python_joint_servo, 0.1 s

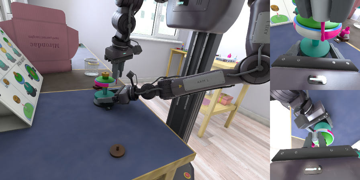R joints 96 12 -120 96 -73 6 -109, 411 -84 989, -8 -20 -98, 98 18 -12, 18. L joints 12 17 -68 77 10 3 -158, 442 -126 877, 60 -74 -31, -78 -63 0, 90. Torso joints 886. Base. Camera 720 385 1173, -61 -68 -40, -77 62 12
right.servo_j([1.671, 0.212, -2.098, 1.677, -1.266, 0.102, -1.903])
right.gripper.move(0.018)
left.servo_j([0.204, 0.304, -1.183, 1.338, 0.170, 0.045, -2.758])
left.gripper.move(0.090)
torso.move(0.886)
base.move(0.000, 0.000, 0.000)

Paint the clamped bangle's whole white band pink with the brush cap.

right.servo_j([1.669, 0.211, -2.095, 1.646, -1.260, 0.125, -1.934])
right.gripper.move(0.012)
left.servo_j([0.204, 0.304, -1.182, 1.338, 0.169, 0.047, -2.754])
left.gripper.move(0.084)
